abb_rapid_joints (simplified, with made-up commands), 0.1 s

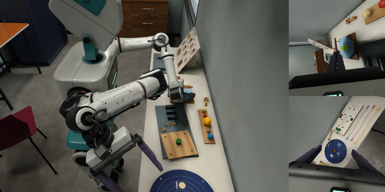R joints 109 -14 60 133 87 111 -51, 312 -465 402, 55 -15 -82, -79 -42 -45, 128. L joints 96 12 -127 90 -111 107 73, 505 277 157, 23 83 -51, 4 -53 -85, 3. Torso joints 397. Base. Camera 351 -745 986, -6 74 -67, 100 8 -1
T_ROB_R: MoveAbsJ [108.7,-13.7,60.0,133.2,87.4,111.4,-50.7], v10, fine, tool0;
T_ROB_R: g_MoveTo 128.0;
T_ROB_L: MoveAbsJ [96.3,12.5,-127.4,89.9,-111.2,106.9,73.1], v10, fine, tool0;
T_ROB_L: g_MoveTo 3.0;
Set_torso [396.7];
Set_base [0.0,0.0,0.0];

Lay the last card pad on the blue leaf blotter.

T_ROB_R: MoveAbsJ [109.0,-13.6,59.8,132.9,87.2,111.6,-50.6], v20, fine, tool0;
T_ROB_L: MoveAbsJ [92.7,10.9,-131.9,82.6,-114.2,105.4,69.5], v300, fine, tool0;
T_ROB_L: g_MoveTo 0.4;
Set_torso [394.8];
